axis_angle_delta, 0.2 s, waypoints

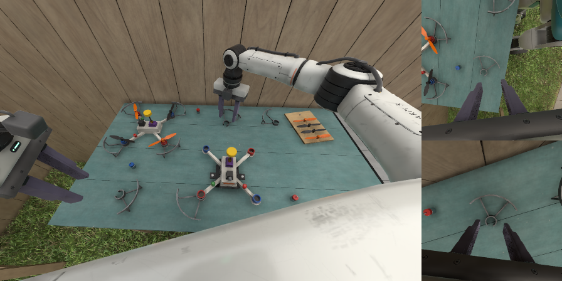R 594 -203 55, -1 0 -100, -66 -75 0, 55. L 317 258 195, -1 0 -100, -100 -2 1, 45. Base. Camera 142 -17 517, 58 -14 -80, -23 -97 0

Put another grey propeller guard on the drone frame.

right position: 0.1 -0.1 0.2; rotation: -0.41 -0.63 0.66 0.6
left position: 1.5 8.4 1.5; rotation: 0.04 -0.03 -1.00 9.2
base: 0.0 0.0 0.0
